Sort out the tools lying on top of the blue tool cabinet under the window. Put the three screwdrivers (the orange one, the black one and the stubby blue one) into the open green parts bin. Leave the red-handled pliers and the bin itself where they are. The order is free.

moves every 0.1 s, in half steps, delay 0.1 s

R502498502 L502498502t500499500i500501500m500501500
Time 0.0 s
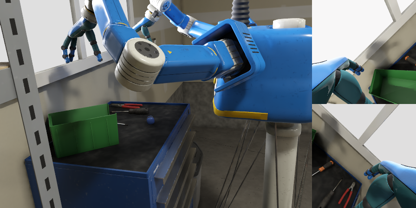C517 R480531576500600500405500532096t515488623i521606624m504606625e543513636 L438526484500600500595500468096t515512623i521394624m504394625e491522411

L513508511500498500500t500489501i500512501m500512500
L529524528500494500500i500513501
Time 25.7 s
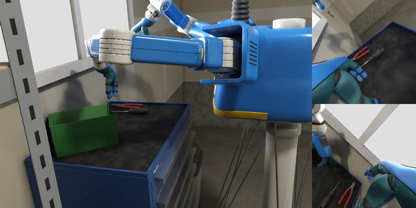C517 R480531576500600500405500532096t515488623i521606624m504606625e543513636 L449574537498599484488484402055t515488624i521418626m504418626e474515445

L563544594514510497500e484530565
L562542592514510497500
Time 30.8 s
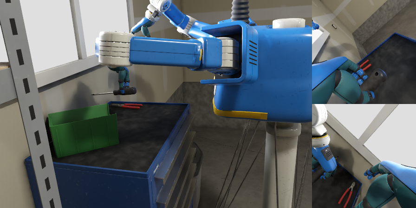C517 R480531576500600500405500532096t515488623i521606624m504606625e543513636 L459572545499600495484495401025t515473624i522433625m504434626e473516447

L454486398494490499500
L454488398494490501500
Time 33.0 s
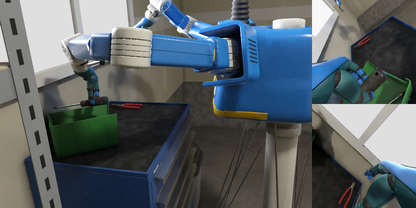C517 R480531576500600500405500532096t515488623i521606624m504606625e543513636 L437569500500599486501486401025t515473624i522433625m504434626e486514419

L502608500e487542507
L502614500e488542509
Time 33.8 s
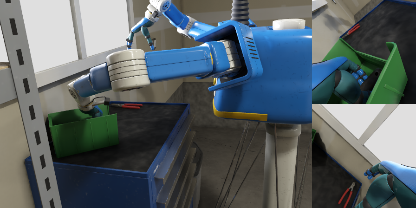C517 R480531576500600500405500532096t515488623i521606624m504606625e543514636 L437603500500599486500486401025t516473624i522433625m504434626e483527421

hold
hold
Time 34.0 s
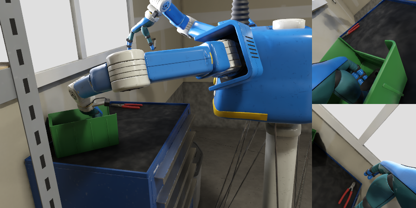C517 R480531576500600500405500532096t515488623i521606624m504606625e543514636 L437604500500599486500486401025t516473624i522433625m504434626e483527421

hold
Lt504473491i498519494m500511496
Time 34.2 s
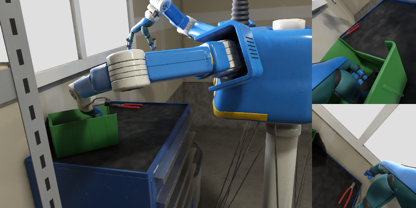C517 R480531576500600500405500532096t515488623i521606624m504606625e543514635 L437604500500599486500486401025t516473624i522433625m504434626e483527421

Lt501490498i499506499m500504499
Lt500501500i500499500m500499500
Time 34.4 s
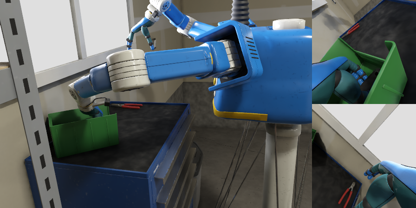C517 R480531576500600500405500532096t515488623i521606624m504606625e543514635 L437604500500599486500486401025t516474624i521433625m504434626e483527421

Lt499503500i501497500m500497500
Lt499504500i501495500m500495500
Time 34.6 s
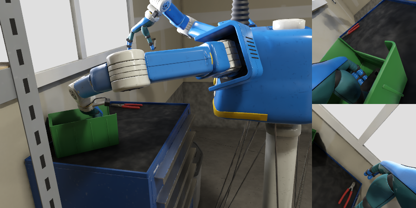C517 R480531576500600500405500532096t515488623i521606624m504606625e543514635 L437604500500599486500486401028t516476624i521431626m504433626e483527421

Lt499508500i500491500m500491500
Lt499506500i500494500m500493500
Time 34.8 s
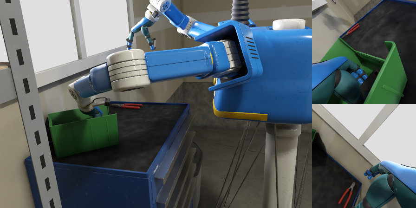C517 R480531576500600500405500532096t515488623i521606624m504606625e543514635 L437604500500599486500486401033t516478624i522428626m504430626e483527421

Li499498500
Lt500501500
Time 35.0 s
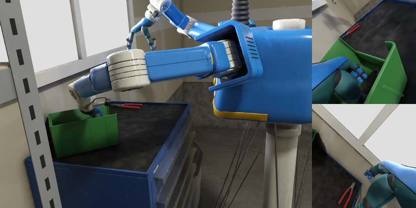C517 R480531576500600500405500532096t515488623i521606624m504606625e543514635 L437604500500599486500486401043t515482624i522424626m504424626e483527421

Lt500499500
Lt500499500
Lm500501500
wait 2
L502492500
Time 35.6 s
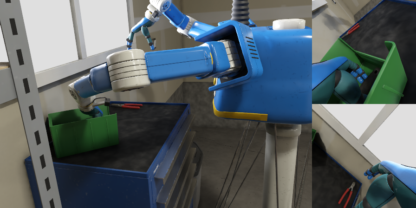C517 R480531576500600500405500532096t515488623i521606624m504606625e543514635 L437604500500599486500486401042t515482624i521425626m504425626e483527421

L502466500
L502432500
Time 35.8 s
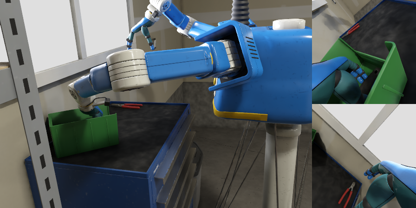C517 R480531576500600500405500532096t515488623i521606624m504606625e543514635 L437603500500599486500486401042t515482624i521425626m504425626e483527421

L502400502
L504382501e507452496
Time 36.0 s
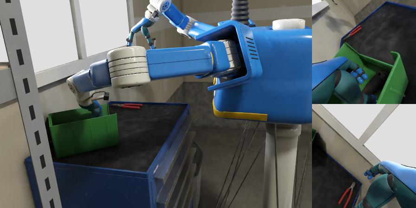C517 R480531576500600500405500532096t515488623i521606624m504606625e543514635 L437596499500599486500486401042t515482624i521425626m504425626e484525420

L504376499e509450496
L505374497502500500500e511454495
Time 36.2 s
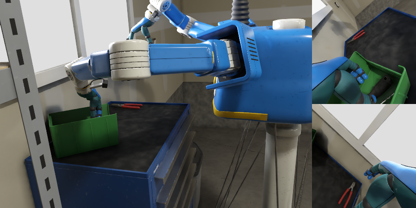C517 R480531576500600500405500532096t515488623i521606624m504606625e543514636 L437584499499599486500486401042t515482624i521425626m504425626e485521419

L510380490508500500500e519464485
L514386480514500499500e529470473
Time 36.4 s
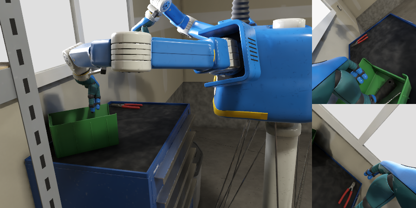C517 R480531576500600500405500532096t515488623i521606624m504606625e543513636 L437572499499599487500487401042t515482624i521425626m504425626e486516418

L518410473518500500500e533480466
L520434471520500499500e533488466
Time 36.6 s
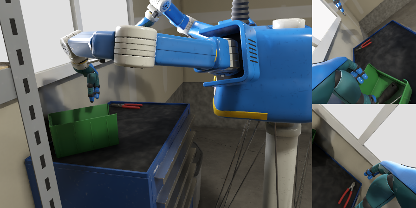C517 R480531576500600500405500532096t515488623i521606624m504606625e543513636 L439562497499600492500492400042t515482624i521425626m504425626e489512416

L516468480
hold
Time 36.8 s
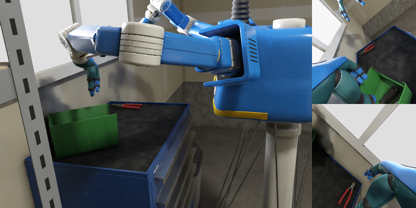C517 R480531576500600500405500532096t515488623i521606624m504606625e543513636 L440556495499600499500499400042t515482624i521425626m504425626e493511412

L502498502
L500498502500500500500
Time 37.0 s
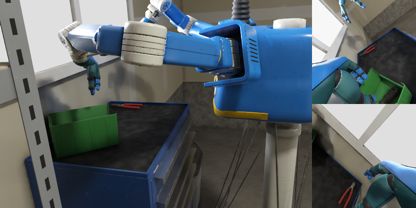C517 R480531576500600500405500532096t515488623i521606624m504606625e543513636 L441556494500600500500500400042t515482624i521425626m504425626e494511411

hold
hold
